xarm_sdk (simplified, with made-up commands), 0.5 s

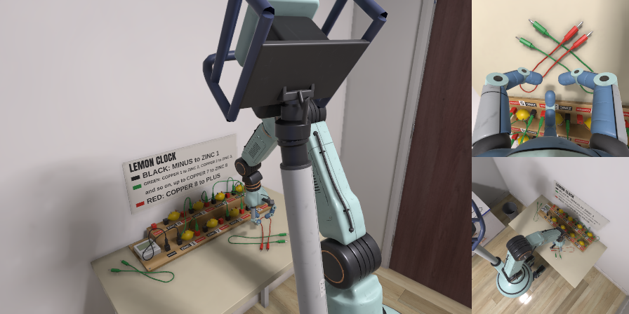R 378 -120 84, -8 -19 -98, 57 79 -20, 29, tips 0 -22 133, 19 11 132, -19 11 132. Base. Camera -300 563 697, 72 -60 -34, -65 -76 -4
arm.set_servo_cartesian([377.7, -120.3, 84.4, -168.6, 2.8, 144.7])
arm.set_gripper_position(171)
arm.move_thumb(0.0, -22.4, 132.9)
arm.move_index(19.2, 11.3, 132.4)
arm.move_middle(-19.5, 10.8, 132.3)
base.move(0.0, 0.0, 0.0)

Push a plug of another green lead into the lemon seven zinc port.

arm.set_servo_cartesian([315.1, -122.3, 38.0, -148.0, 0.3, 158.8])
arm.move_thumb(0.0, -23.0, 132.9)
arm.move_index(19.8, 11.4, 132.3)
arm.move_middle(-19.9, 11.4, 132.2)
